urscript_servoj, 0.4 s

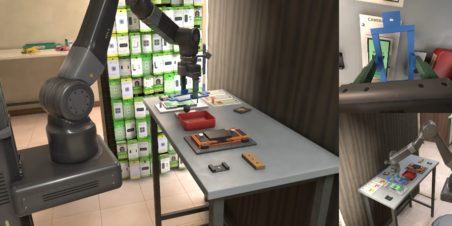R joints -25 41 81 0 58 23, 564 158 80, 0 0 -100, 3 -100 0, 82. Torso joints 459. Base. Camera -44 -893 439, 41 84 -35, 89 -45 -3
servoj([-0.4286, 0.7129, 1.4177, -0.0055, 1.0074, 0.3988])
rq_move(65)
set_torso([0.459])
set_base([0.000, 0.000, 0.0000])

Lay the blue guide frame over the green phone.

servoj([-0.5270, 0.7366, 1.4284, -0.0026, 0.9739, 0.7036])
rq_move(73)
set_base([0.000, 0.000, -0.0004])
